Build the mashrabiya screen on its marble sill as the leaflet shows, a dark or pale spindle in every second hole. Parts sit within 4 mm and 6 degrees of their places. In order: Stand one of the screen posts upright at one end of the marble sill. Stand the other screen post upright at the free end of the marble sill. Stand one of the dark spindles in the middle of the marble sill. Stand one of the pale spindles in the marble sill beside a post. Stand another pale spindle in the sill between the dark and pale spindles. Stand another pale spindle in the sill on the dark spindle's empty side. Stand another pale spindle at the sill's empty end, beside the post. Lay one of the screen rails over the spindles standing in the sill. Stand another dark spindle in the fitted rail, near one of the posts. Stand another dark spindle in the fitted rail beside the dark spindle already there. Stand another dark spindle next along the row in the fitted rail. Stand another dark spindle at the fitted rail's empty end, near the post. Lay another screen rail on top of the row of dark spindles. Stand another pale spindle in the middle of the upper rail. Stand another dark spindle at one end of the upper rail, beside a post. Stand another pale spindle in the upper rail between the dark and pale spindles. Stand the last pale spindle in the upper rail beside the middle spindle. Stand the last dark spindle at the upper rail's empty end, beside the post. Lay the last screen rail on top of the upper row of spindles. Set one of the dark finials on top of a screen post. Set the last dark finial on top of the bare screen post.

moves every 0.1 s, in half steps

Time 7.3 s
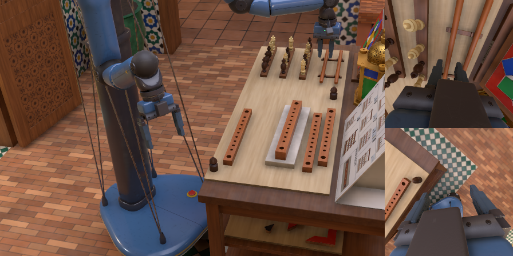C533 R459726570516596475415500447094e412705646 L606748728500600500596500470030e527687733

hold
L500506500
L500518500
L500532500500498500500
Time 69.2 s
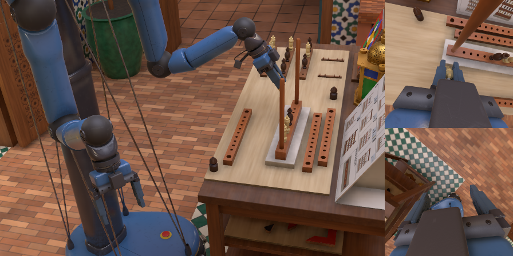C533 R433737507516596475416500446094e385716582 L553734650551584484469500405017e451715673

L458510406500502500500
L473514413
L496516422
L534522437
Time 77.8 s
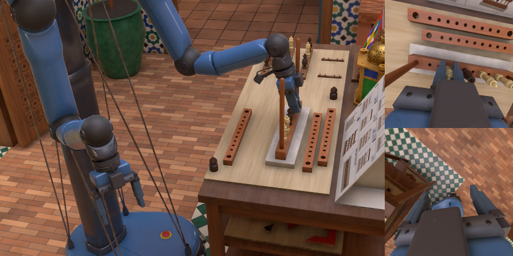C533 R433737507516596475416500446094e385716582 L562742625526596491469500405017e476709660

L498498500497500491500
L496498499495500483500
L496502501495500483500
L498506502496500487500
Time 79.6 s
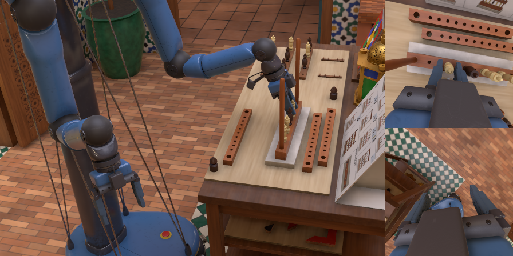C533 R434737507516596475416500446094e385716582 L558743626538592487469500405029e466712664

L431458538500500500509
L441464564500500498500
L462476587
L486488603500500498500
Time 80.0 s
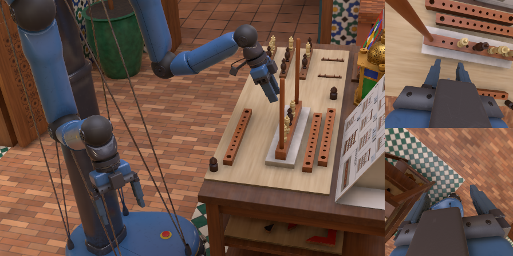C533 R433737507516596475416500446094e385716582 L546735639539591487468500405038e455715670

L503498610498500498500
L509502611498500498500
L509500611501498496500
L507498610501498496500
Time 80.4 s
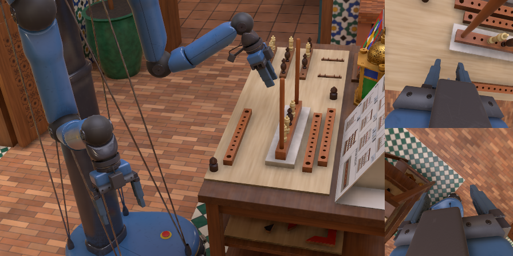C533 R434737507516596475416500446094e385716582 L547735663541590486469500405038e450715674

L507500610501498496500
L509500611501500496500
L509500611501500496500
L509500611
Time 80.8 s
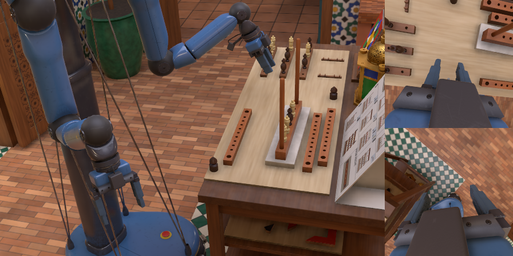C533 R433737507516596475416500446094e385716582 L548735688543589486469500405038e453715676

L509500609498498498500
L507500608499498496500
L507500610
L507498610501498496500
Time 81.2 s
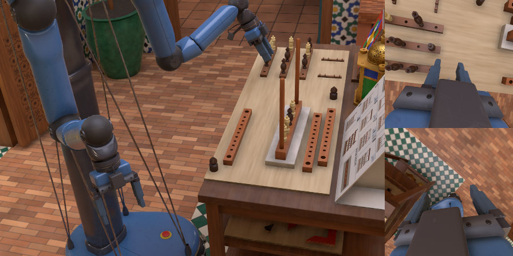C533 R433737507516596475416500446094e385716582 L550735712546588485469500405038e460714683

L507498610
L507500608500500498500
L509500609499500496500
L507500610
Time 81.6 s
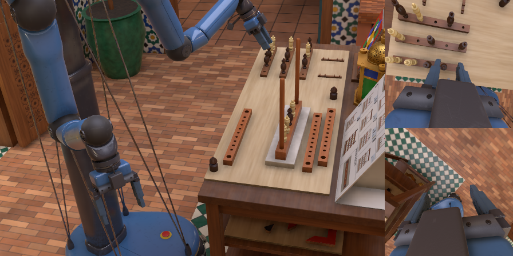C533 R433737507516596475416500446094e385716582 L552735736548586484470499405038e467710695

L507502608501498496500
L506516600
L504532588500498498500
L503538555
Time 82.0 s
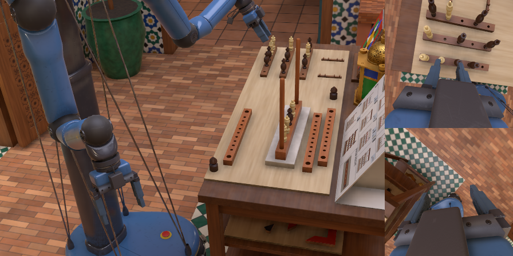C533 R433737507516596475416500446094e385716582 L553739759550585484470499405038e473704708

L502534523
L501520504
L500506500
hold
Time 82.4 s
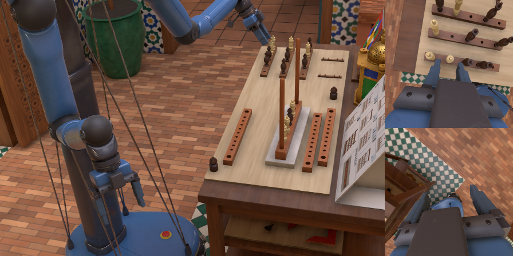C533 R434737507516596475416500446094e385716582 L553744762550585484470500404038e473703710

hold
L507512497
L513524494
L520534491500500498500
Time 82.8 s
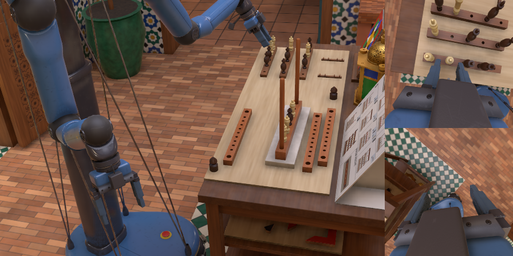C533 R433737508516596475416500446094e385716582 L555747761550585484471500404038e474703710

L522540491
L519536493
L517526495
L509514497
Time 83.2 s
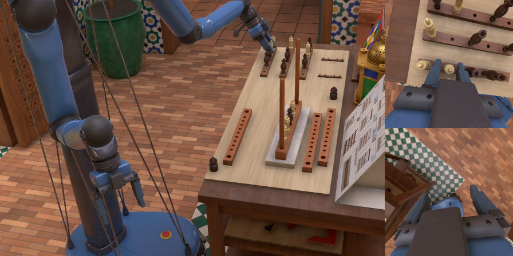C533 R434737507516596475416500446094e385716582 L559754760551585484471500404038e476702709

hold
hold
L498498500500500500462
hold
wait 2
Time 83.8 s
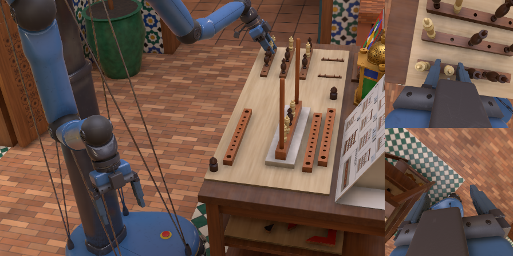C533 R433737507516596475416500446094e385716582 L559755760551585484471500404038e476702709

hold
hold
hold
hold
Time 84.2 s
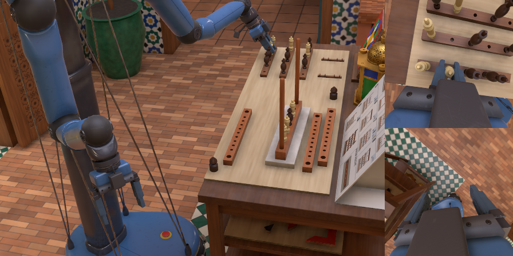C533 R433737507516596475416500446094e385716582 L559754759551585484471500404020e476702709

hold
hold
L500484500
L500464498
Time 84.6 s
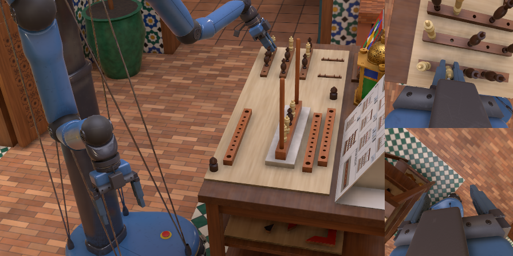C533 R434737507516596475416500446094e385716582 L559752760551585485471500404018e476702709

L500436488
L498416475500498502500
L496416451500496502500
L493428426500494502500
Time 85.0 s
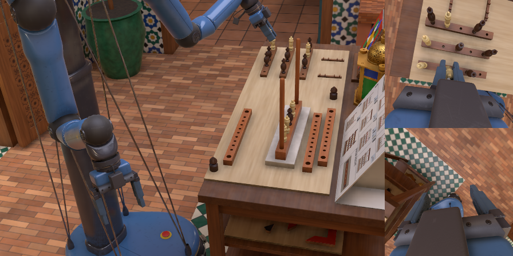C533 R433737508516596475416500446094e385716582 L559735752550585486473500404017e475704706

L492450408499492504500
L492466397499492504500
L491482393499494504500
L491494393499494504500
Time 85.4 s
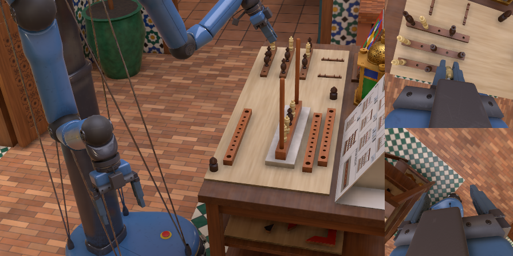C533 R434737507516596475416500446094e385716582 L557729729549587489479500402017e470710694

L491502393499492504500
L491504393499492504500
L491506393499492504500
L491508393499492504500
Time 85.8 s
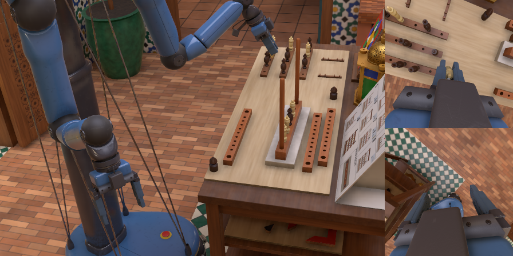C533 R433737507516596475416500446094e385716582 L555730706546588493485500401017e463713683

L491510393499492504500
L490510395499492504500
L490510395499494504500
L491508393499494504500
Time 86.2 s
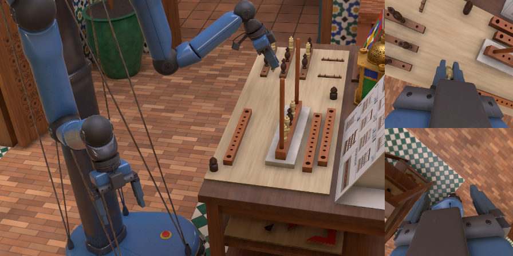C533 R433737507516596475416500446094e385716582 L552732682544590496491500400017e456715676

L491508393499492504500
L490510395499492504500
L490510395499492504500
L493510394499492504500
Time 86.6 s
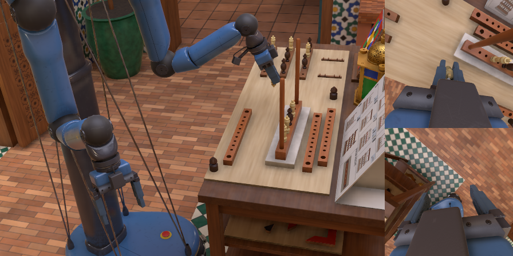C533 R433737507516596475416500446094e385716582 L550734659542591499498500400017e455715673

L504514399499494504500
L518518410499494504500
L548522429
L571524448
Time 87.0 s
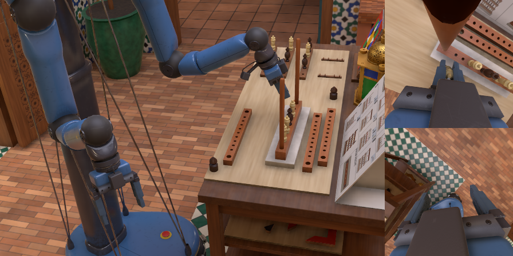C533 R433737507516596475416500446094e385716582 L557739640540592501502500400017e463713667

L564520470
L543512485
L521504495
hold
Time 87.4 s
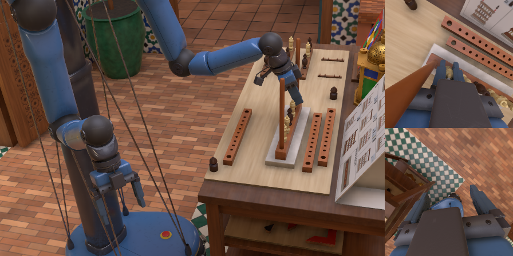C533 R434737507516596475416500446094e385716582 L566741637540592501502500400017e471711664

hold
hold
L500506500
L498514500502500500500
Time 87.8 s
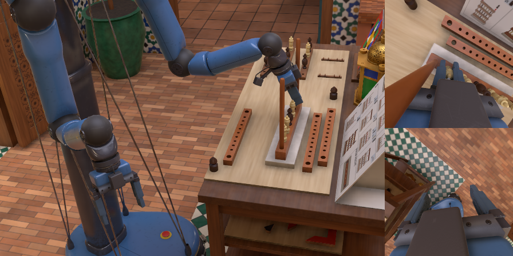C533 R433737507516596475416500446094e385716582 L565742637540592501502500400017e471711664

L498516502
L498514502
L498510500
L500504500
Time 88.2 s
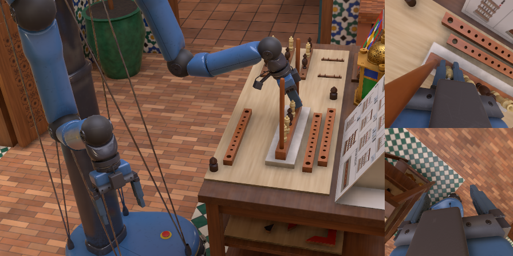C533 R433737507516596475416500446094e385716582 L565745637540592501502501400017e470711664

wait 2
L500498500500500500510
L500498500500500498507
L500500500
L500500500500500500500
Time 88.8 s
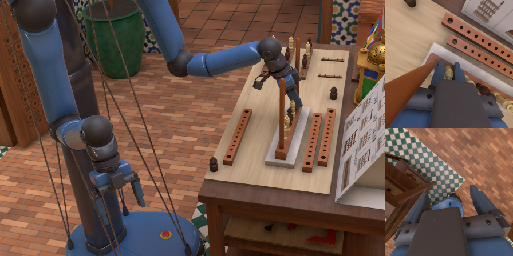C533 R434737507516596475416500446094e385716582 L565745637540591501502501400024e469712664

hold
hold
L496492499
L490476500
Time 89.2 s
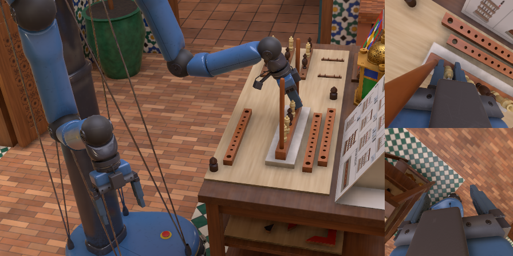C533 R434737507516596475416500446094e385716582 L565744637540592501502501400024e469711664

L480454499
L468428497500502500500
L469424491500510500511
L478440482500520502500
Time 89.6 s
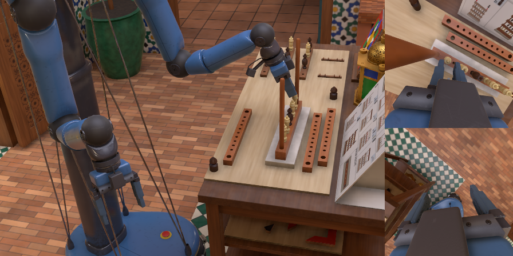C533 R433737507516596475416500446094e385716582 L559731636540591500498501400024e469712664

L492464474502528502500
L505486470502534500500
L509498467502536500500
L509502467502536502500
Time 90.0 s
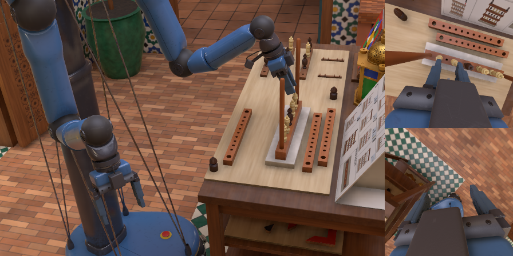C533 R434737507516596475416500446094e385716582 L559726630539592491474502403035e472711662

L509502467500538502500
L507504467500538500500
L507504469500538500500
L507504467500538502500
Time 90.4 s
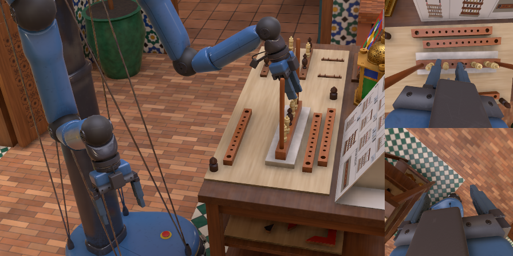C533 R433737507516596475416500446094e385716582 L561727622534592481447502415035e475709661

L509506469502536502500
L507508469502536500500
L507510467500536500500
L507510469500536500500
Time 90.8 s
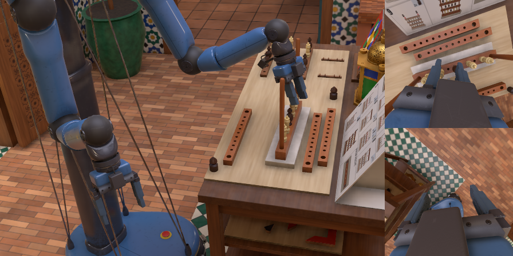C533 R434737507516596475416500446094e385716582 L563729615526593474426502433035e480707659

L507510469500538500500
L505510468502538502500
L507510471502536502500
L507514471500536500500
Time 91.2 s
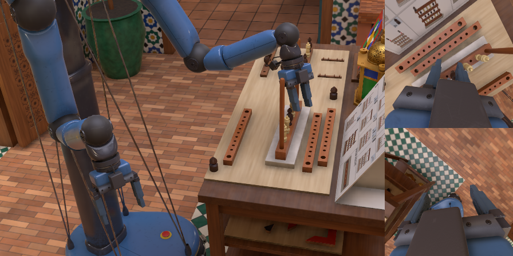C533 R433737507516596475416500446094e385716582 L564731608517593468410502457035e485704656

L505514468500538500500
L505514470502538500500
L507516471502536500500
L507516471500536502500
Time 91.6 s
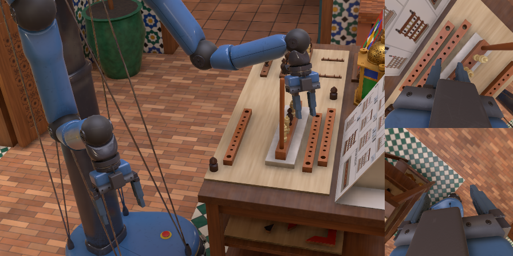C533 R433737507516596475416500446094e385716582 L566735602507594466401502484035e491700653

L507516471500536502500
L506520473502536500500
L504524472502538500500
L505530470500538500500
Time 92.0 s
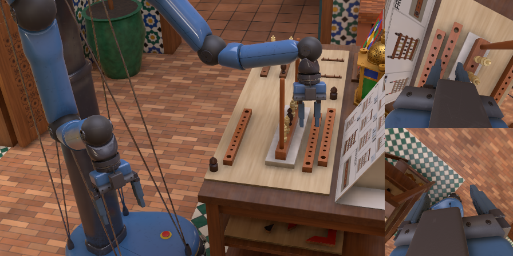C533 R434737507516596475416500446094e385716582 L567740595496594466401500513035e498694649

L506534477500530500500
L504536486500516500500
L501528494500508500500
L500512500
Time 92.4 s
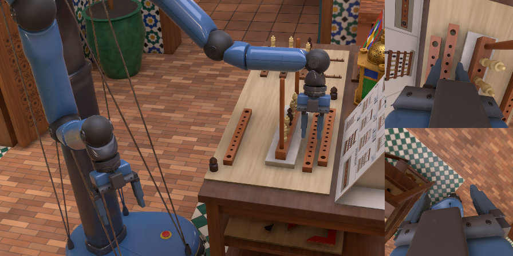C533 R434737507516596475416500446094e385716582 L568747591490594467404500529035e502689646

hold
hold
hold
L496512497
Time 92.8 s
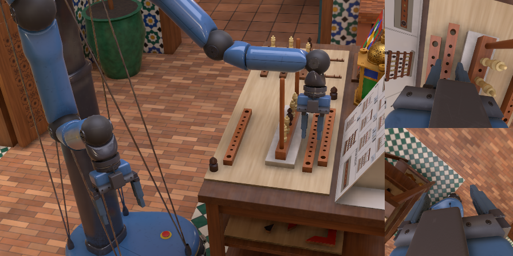C533 R433737507516596475416500446094e385716582 L568747592490594467404500529035e502689646

L495524493
L497528491
L498526489
L496526489
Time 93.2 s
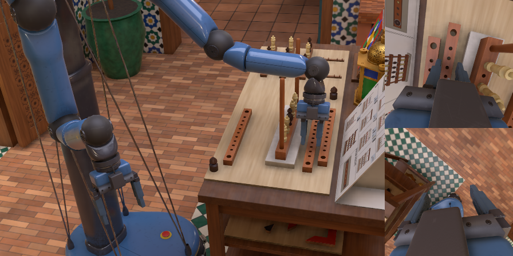C533 R434737507516596475416500446094e385716582 L567753590490594467404500529035e502688645

L495526491
L497524491
L499520494
L499512496
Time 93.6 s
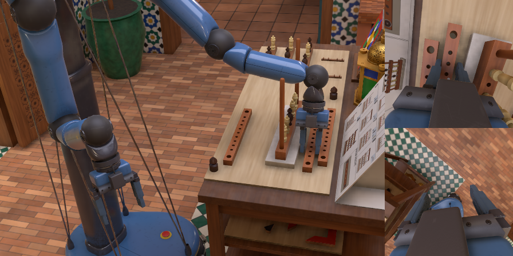C533 R433737507516596475416500446094e385716582 L567759588490594467404500529035e503687643

hold
hold
L500498502500500500465
hold
hold
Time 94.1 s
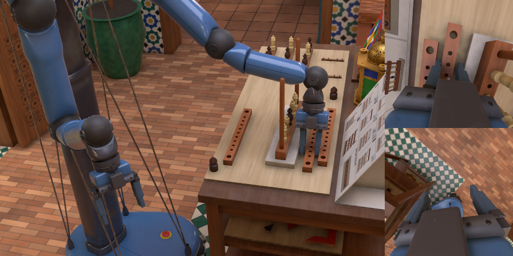C533 R433737507516596475416500446094e385716582 L566759588490594467404500529030e503687643

hold
hold
hold
L500486500
L500468498
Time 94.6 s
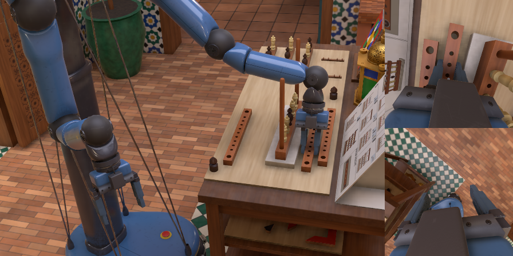C533 R434737507516596475416500446094e385716582 L566758588490594467404500529028e503687643

L501440496
L501416492
L503406482
L504404472
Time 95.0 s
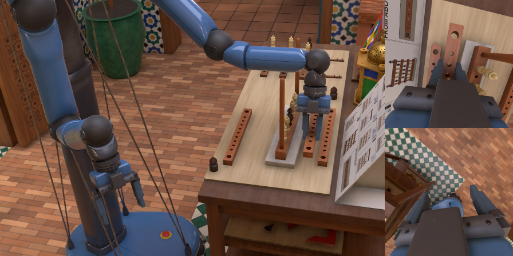C533 R434737507516596475416500446094e385716582 L567742586490594467404500528028e502687643

L506406464500502500500
L507408459
L507408457
L507408457
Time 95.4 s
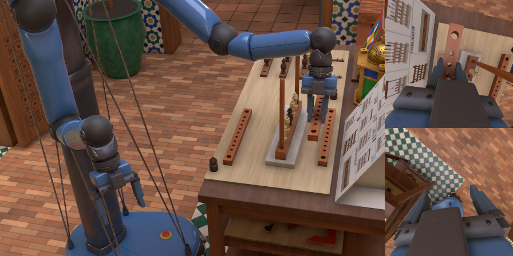C533 R434737507516596475416500446094e385716582 L569721577490594467404500529028e507679637

L507408459500502500500
L507408459
L507408457
L507410459500502500500
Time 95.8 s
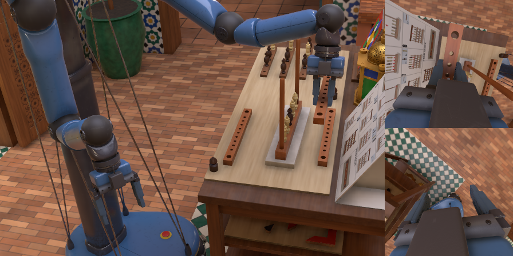C533 R434737507516596475416500446094e385716582 L570701568490594467405500530028e512666629

L506412460
L506418462
L504438472
L503460484
